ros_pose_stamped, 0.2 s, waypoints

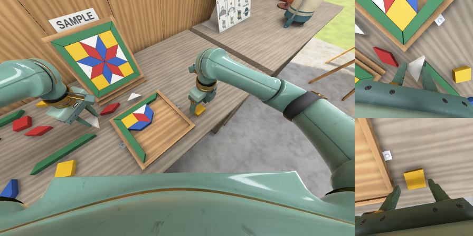R 439 -104 51, 0 1 -100, 65 -76 -1, 72. L 365 329 79, 1 0 -100, -95 33 -1, 37. Base. Camera 139 -1 484, 48 -1 -88, -2 -100 0
right_pose: {position: {x: 0.4388, y: -0.1044, z: 0.0511}, orientation: {x: -0.937, y: -0.349, z: 0.000, w: 0.006}}
right_gripper: {position: 0.0723}
left_pose: {position: {x: 0.3649, y: 0.3292, z: 0.0791}, orientation: {x: -0.581, y: 0.814, z: -0.002, w: 0.003}}
left_gripper: {position: 0.0369}
base: {forward: 0.0000, left: 0.0000, turn_left: 0.000}

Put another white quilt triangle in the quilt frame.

right_pose: {position: {x: 0.4389, y: -0.1045, z: 0.0511}, orientation: {x: -0.937, y: -0.349, z: 0.000, w: 0.006}}
left_pose: {position: {x: 0.3472, y: 0.2795, z: 0.0766}, orientation: {x: -0.510, y: 0.860, z: 0.001, w: -0.001}}
left_gripper: {position: 0.0271}
